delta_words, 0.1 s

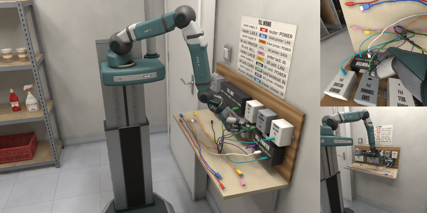R 370 590 1036, 88 6 -47, 1 99 15, 0, tips 16 39 125, 16 57 126, 7 46 63. Base. Camera 1664, -1 41 91, 100 3 0

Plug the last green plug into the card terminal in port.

R right 9 up 1 near 4 tipnear 2 ccw 1 tipright 1t503514495i503485494m500500500 B500500500
